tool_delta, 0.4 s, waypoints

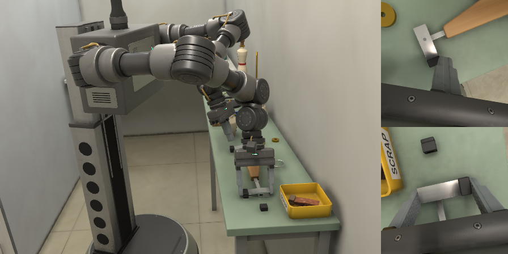R 158 556 853, 0 93 -37, -100 0 -1, 77. L 116 510 1131, 31 93 -21, -55 0 -84, 0. Base. Camera 1373, -2 38 93, 100 6 0

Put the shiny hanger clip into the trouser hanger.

R481500493500500500490 L500500500500500500501
